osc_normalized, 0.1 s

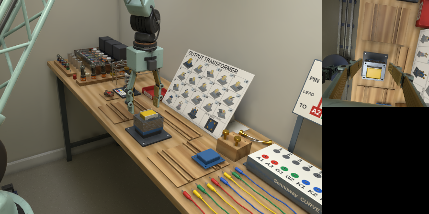R 653 383 120, 0 0 -100, 100 -1 0, 106. Camera 104 -513 639, 52 73 -45, 83 -56 5

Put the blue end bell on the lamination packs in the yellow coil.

[0.039, -0.121, 0.058, 0.000, -0.004, 0.000, 0.09]
